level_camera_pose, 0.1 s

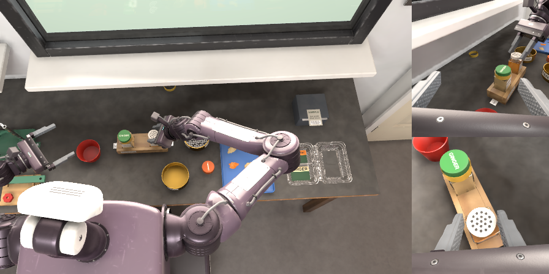R -194 1198 469, -62 76 19, 30 0 96, 47. L -488 1087 401, 74 25 62, 60 15 -78, 110. Base. Camera 1309, 0 93 36, 100 0 0
R452800367438576519530500596047 L378772350574525562560515422110 B500500500

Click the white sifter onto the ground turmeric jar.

R451799367438576519530500596070
